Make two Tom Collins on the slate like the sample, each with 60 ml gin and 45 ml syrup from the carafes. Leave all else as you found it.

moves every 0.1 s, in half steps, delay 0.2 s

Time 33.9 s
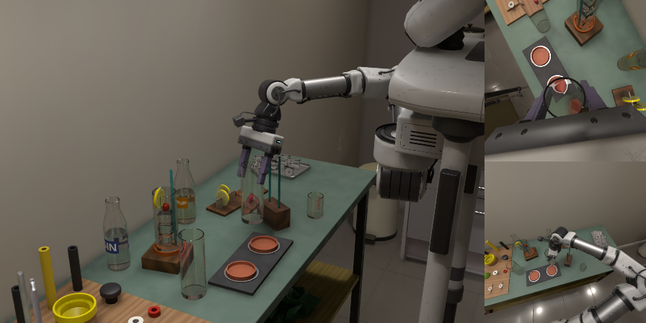C524 R507674602474593473427499569059e610618640

R512510484
hold
R500498500
hold
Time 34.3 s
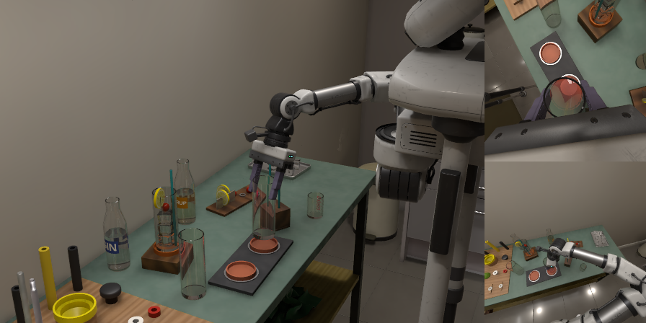C524 R511678595474593473427500569059e612619639

hold
hold
R500510500
R500522500
R500528500
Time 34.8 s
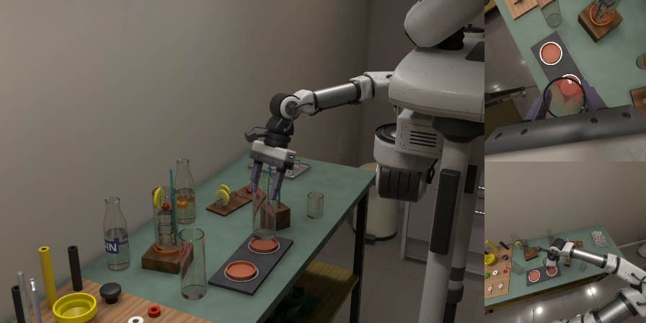C524 R511678595474593473427500569059e612619639

R500524500
R500520500
R500518500500500498517
R500510500
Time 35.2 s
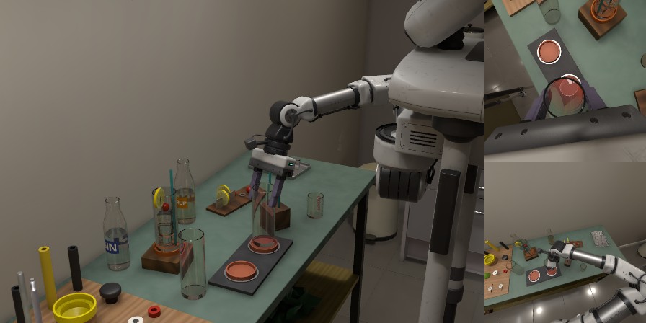C524 R511684595474593473427500569059e611621640

hold
hold
hold
hold
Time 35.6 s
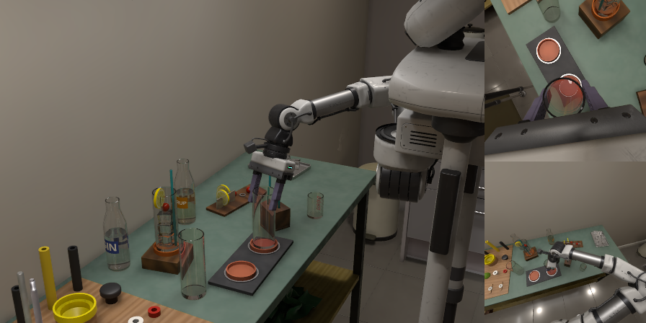C524 R511685595475593473427500569075e611621640

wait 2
R504488504
R508472508
R514452514
R516438514500500502508
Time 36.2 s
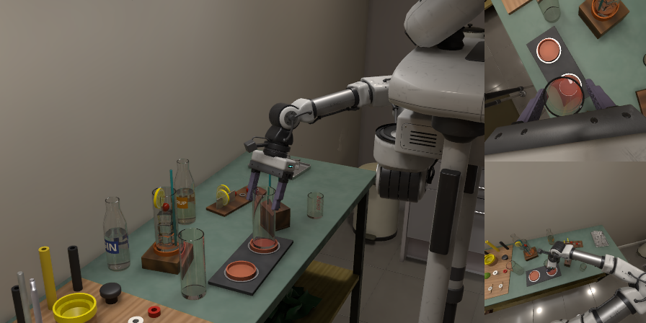C524 R512682596475593473427500569076e612620640

R506436504e514476486
R488446484e484476496
R459470455e438498517
R437492433e404498522
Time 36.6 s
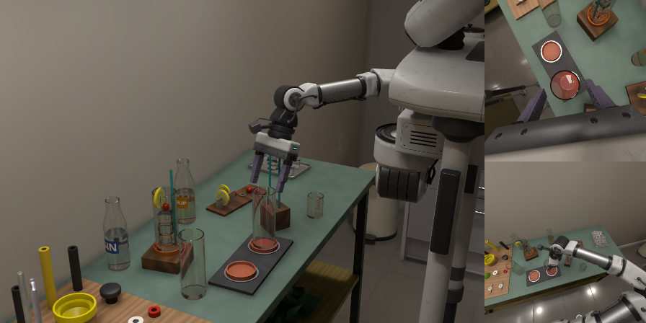C524 R513670597474593473427499569076e614616638

R426502420e384502522
R426502418500500498500e376500513
R426504418e376498503
R426504418e376510499
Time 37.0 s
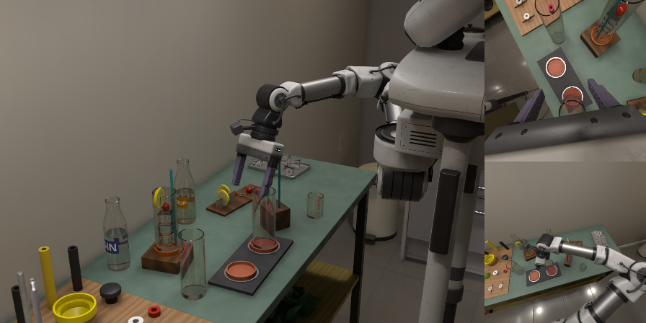C524 R499669582475593473427500569084e592617642

R426502418e380508490
R428502418
R432502425e397494470
R439502433e405518474
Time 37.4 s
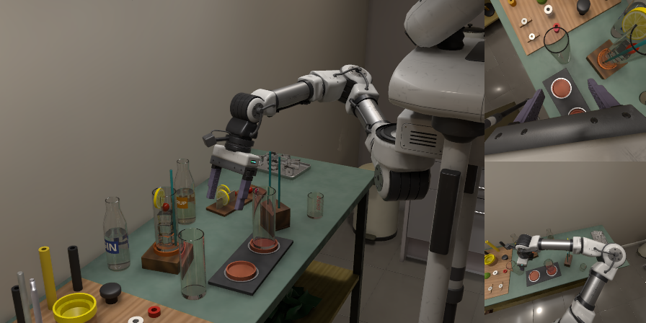C524 R485670567475593473427500569084e573618641

R453502451e428522481
R469500467
R486500486
hold
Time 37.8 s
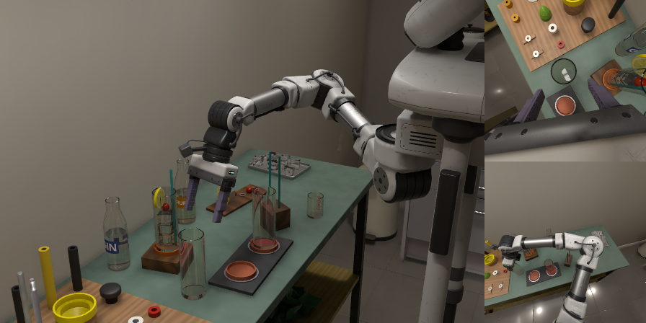C524 R473670554475593473427500569084e551619634

hold
R500500500
hold
R498504498
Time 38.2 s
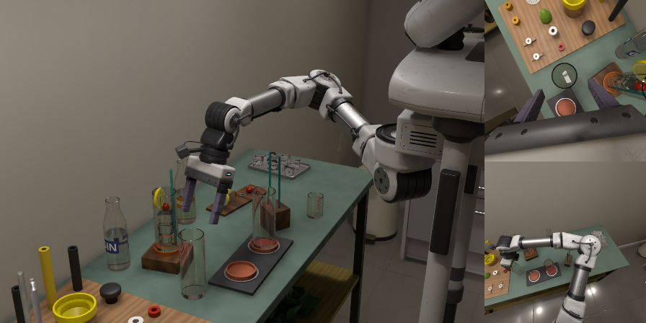C524 R473670554474593473427500569084e551619634

R494514496
R490530490
R484544484
R482552482
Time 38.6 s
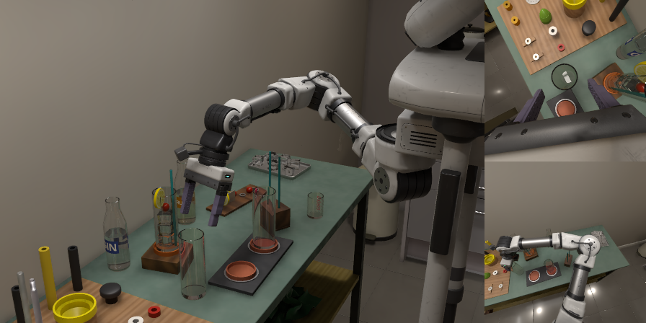C524 R472673553474593473427500569084e549620633

R482552484
R486548486
R488540488
R492530490
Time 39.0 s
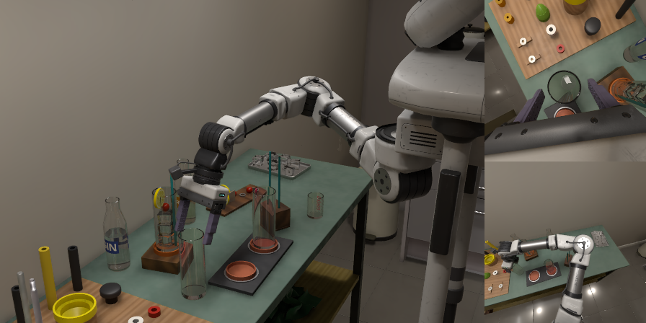C524 R468684549474593473427500569084e544624632

R494522494
R496516496
hold
hold
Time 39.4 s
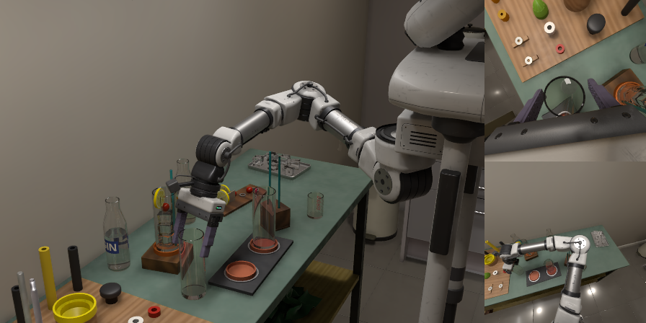C524 R467689548474593473427500569084e541626631

hold
R500500500500500500467
hold
hold
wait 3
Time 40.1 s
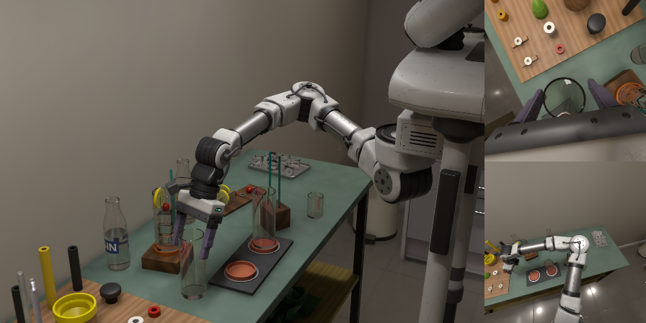C524 R467689548474593473427500569084e541626631

hold
hold
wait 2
R500488500
R502474502
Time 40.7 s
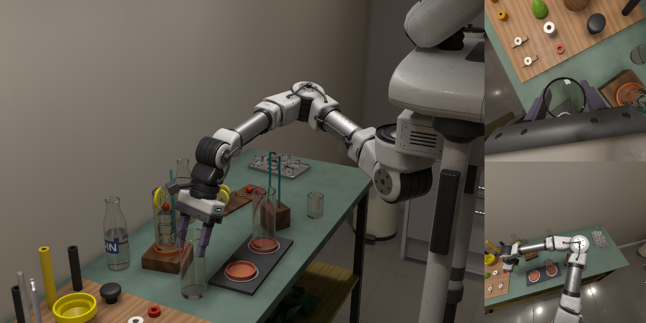C524 R467689548474593473427500569059e541626631

R508454506
R522440512
R543436525
R563442535
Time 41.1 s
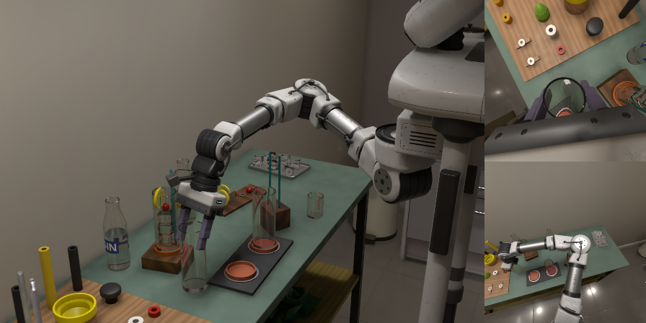C524 R468683548474593473427500569059e542624631

R579464546
R585486550
R581510548
R569522541
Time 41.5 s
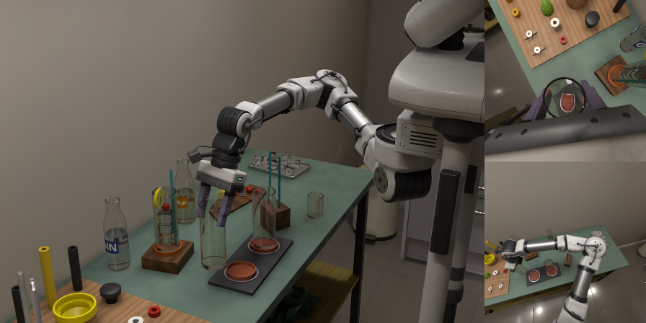C524 R484674557474593473428500569059e561620638

R551522529
R534516519
R516506508
hold
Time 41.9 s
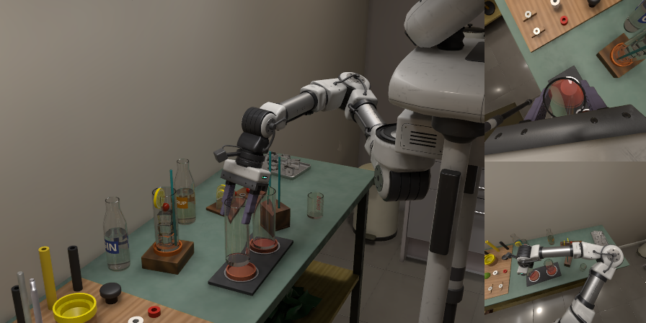C524 R495678564474593473427500569059e574623643

hold
R500500500
R500502500
R500512500
R500522498
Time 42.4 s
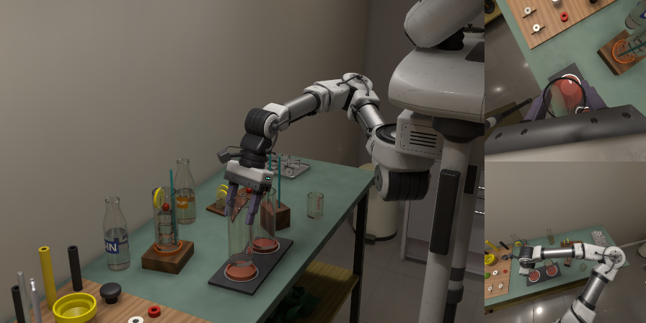C524 R495678564474593473427500569059e575624643

R500524498
R500522498
R500520500
R500518500500500500517
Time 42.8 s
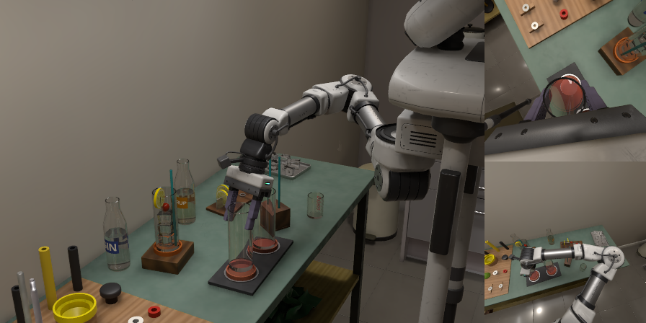C524 R495682564474593473427500569059e574625643

R500510500
hold
hold
hold
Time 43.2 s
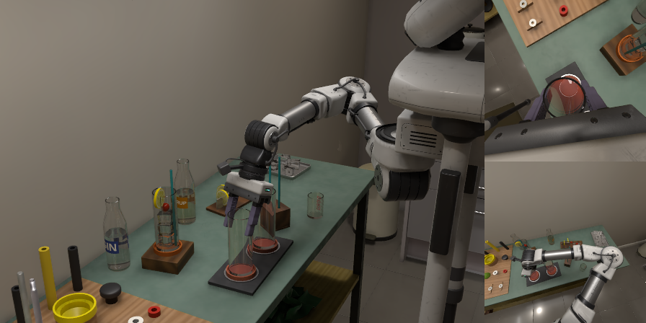C524 R495685564474593473427500569063e574626643

hold
hold
hold
R504486504
R508470510
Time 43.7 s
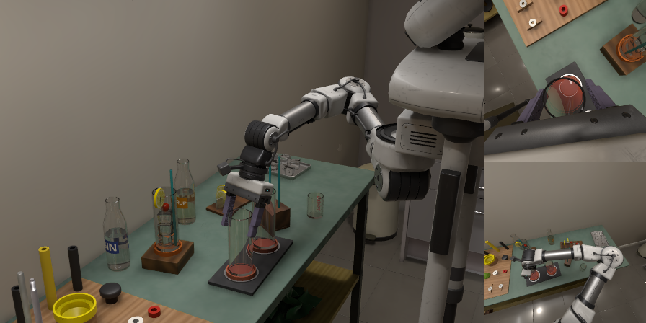C524 R495685564474593473427500569076e574626643

R514450516
R516434518500502500506
R506424516500508504500
R488424512502516506500
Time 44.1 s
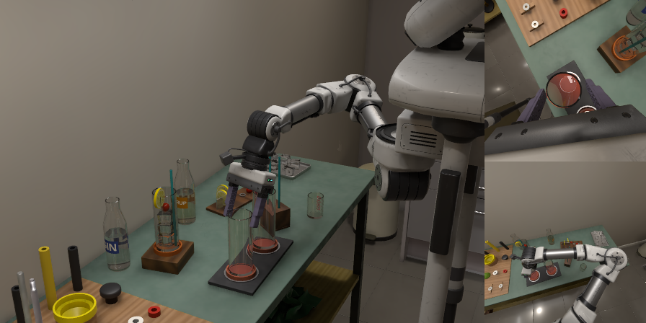C524 R497676566474593473428500569076e579624643

R464432505502526508500
R446438499504532510500e468460483
R438444495504536512500e448482487
R436446495504538514500e438498489
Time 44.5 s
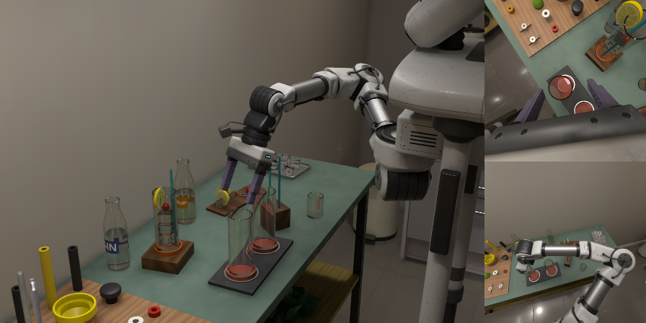C524 R491662568465591480440495580082e578615641

R434450497504538514500e432504487
R434452497504538514500e432492479
R432458497504538512500e430492477
R430464497504538512500e423500472
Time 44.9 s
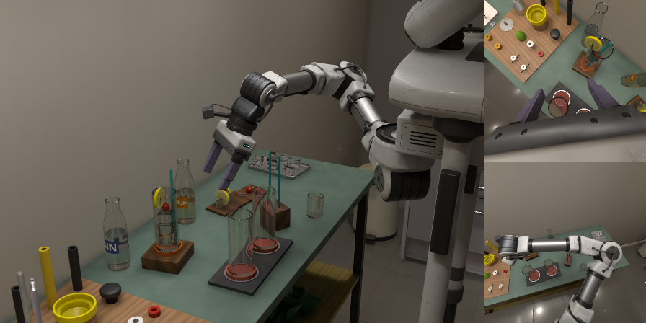C524 R480652567454588491461489591082e568615639

R428474497504538514500e421504468
R426480496504536514500e423502464
R426484496506536514500e423500458
R424488494504538512500e427494452
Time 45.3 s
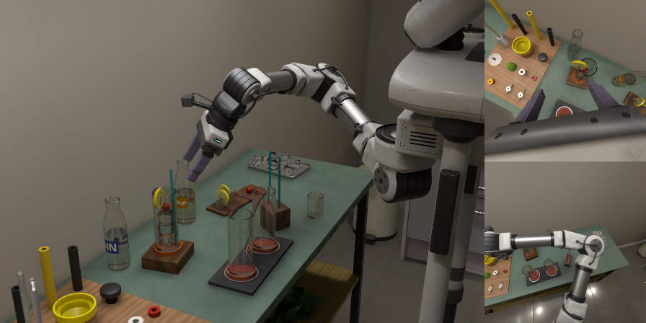C524 R463645567445583509491484598082e549615631

R422494494504538514500e425504448
R422500494504538514500e425510446
R426508496506538514500
R430512497506538512500
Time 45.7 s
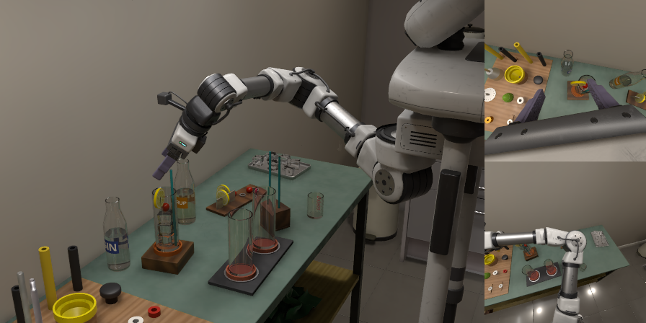C524 R448643565442577526520482596082e534615621

R438518497504536512500
R444526497504536514500
R450534501504536514500
R456540499506538514500
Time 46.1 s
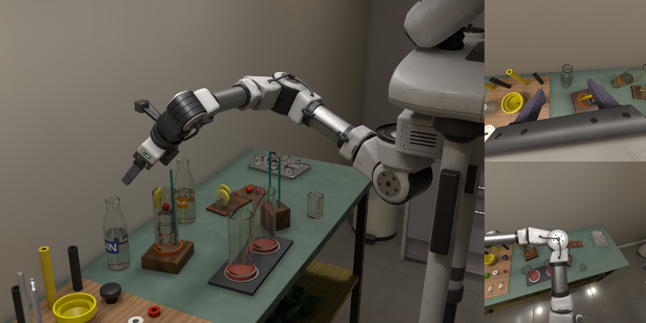C524 R434647565445571544546482587082e523615609

R464550499504538512500
R472556499504538512500e459520445
R478564504504536512500
R482568502506536514500
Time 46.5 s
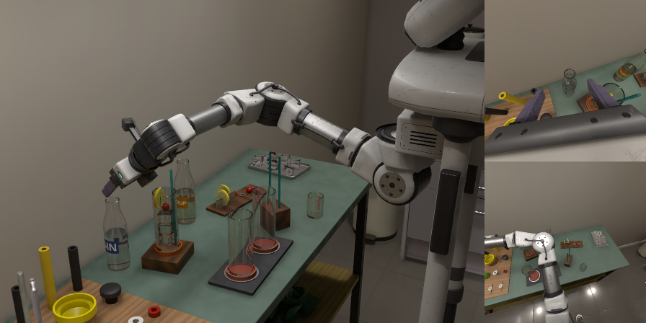C524 R427656565453565560569485571082e513619598

R486576502504536514500
R490580500504538512500e467542447
R492580502504538512500e469536441
R492576500504536512500e471530435
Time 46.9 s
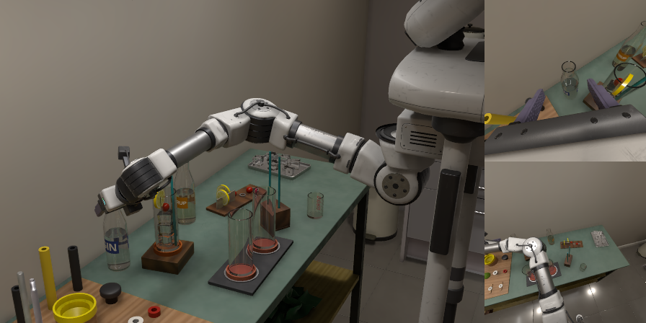C524 R423671565464559573586491550082e506627588

R492574502504536512500e475526431
R492566500504532510500e479524432
R494550500502524508500e485522448
R496532500500514506500e489522470
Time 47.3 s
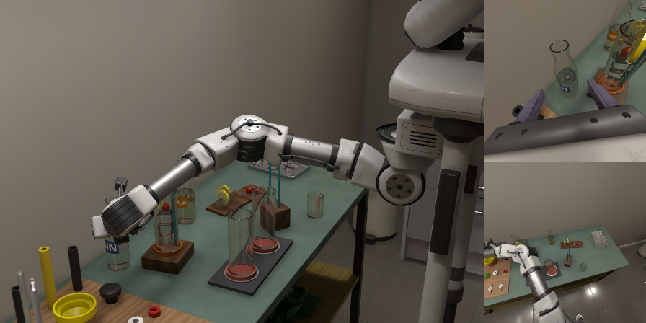C524 R422686566479554582596497527082e501633574

R498514500500508504500
hold
hold
hold
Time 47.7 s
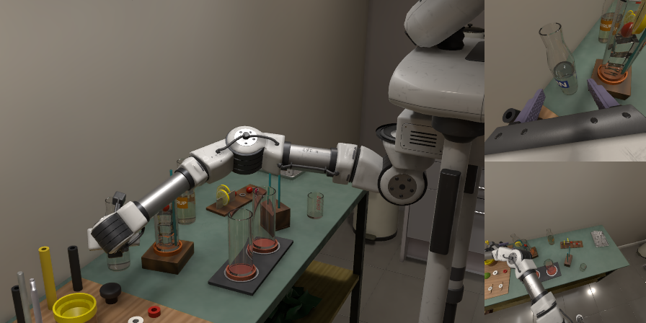C524 R421690565483553583598500519082e500636570

R500500502
hold
R500500502
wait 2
R498500500
hold
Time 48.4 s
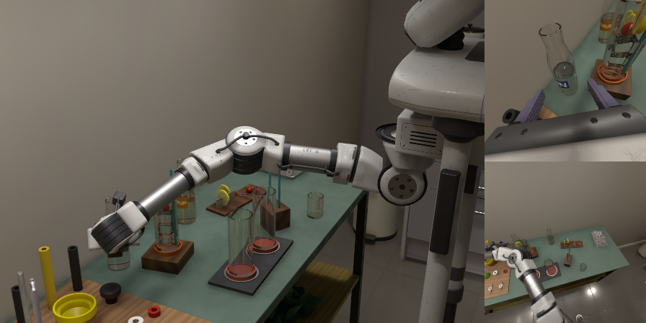C524 R421690566483553583598500520082e500636570

R500502502
R498504512
R495510526
R493518542
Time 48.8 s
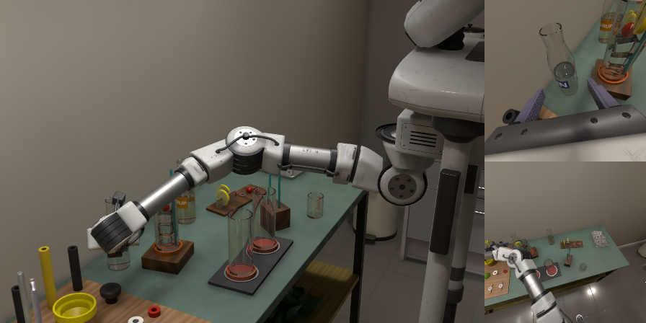C524 R421691567483553583598500520082e500636570

R491526550
R489530554
R489532552
R491528544
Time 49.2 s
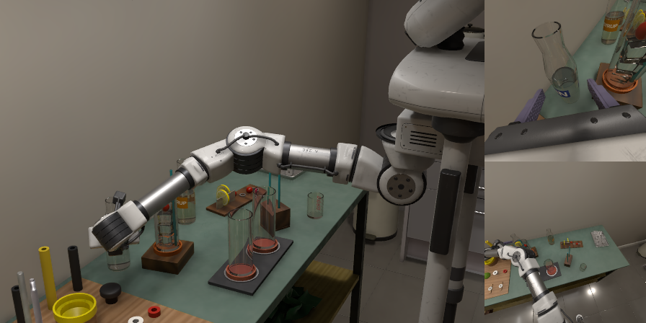C524 R419695576483553583598500520082e500638575

R493524536
R493518526
R496514520
R498506512
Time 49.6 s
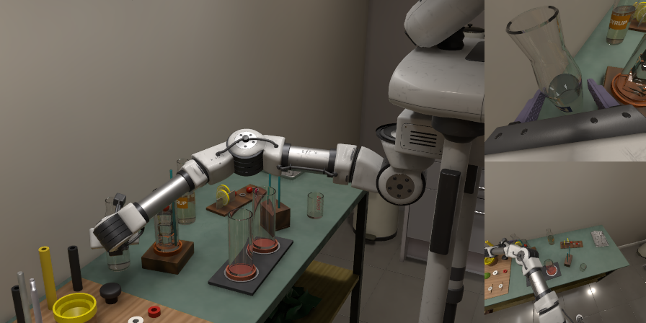C524 R418700584483553583598500520082e501641578

R500502506
hold
R500500500500500500466
hold
